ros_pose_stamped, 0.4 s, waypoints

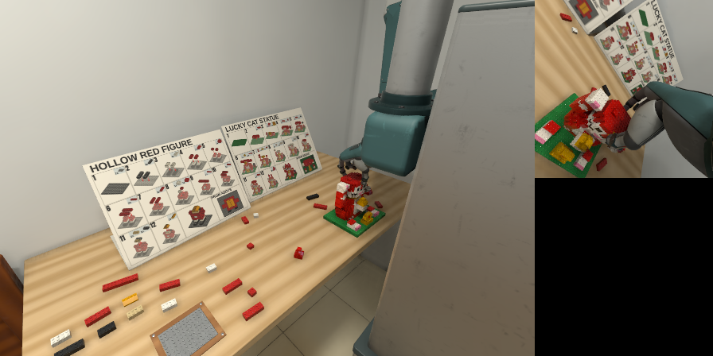R 245 386 148, 29 -3 -96, 7 100 -1, 36, tips 15 12 124, 15 81 125, 6 45 63. Base. Camera -429 40 533, 59 66 -47, 74 -68 -3
pose: {position: {x: 0.2450, y: 0.3855, z: 0.1481}, orientation: {x: 0.031, y: 0.988, z: -0.011, w: 0.148}}
gripper: {position: 0.0356}
thumb: {thumb_x: 0.0149, thumb_y: 0.0123, thumb_z: 0.1241}
index: {index_x: 0.0147, index_y: 0.0807, index_z: 0.1251}
middle: {middle_x: 0.0063, middle_y: 0.0452, middle_z: 0.0627}
base: {forward: 0.0000, left: 0.0000, turn_left: 0.000}

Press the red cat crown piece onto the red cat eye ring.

pose: {position: {x: 0.2446, y: 0.3845, z: 0.1495}, orientation: {x: 0.030, y: 0.988, z: -0.013, w: 0.148}}
gripper: {position: 0.0451}
thumb: {thumb_x: 0.0143, thumb_y: 0.0036, thumb_z: 0.1241}
index: {index_x: 0.0147, index_y: 0.0893, index_z: 0.1250}
middle: {middle_x: 0.0063, middle_y: 0.0447, middle_z: 0.0652}
base: {forward: 0.0001, left: 0.0000, turn_left: 0.000}
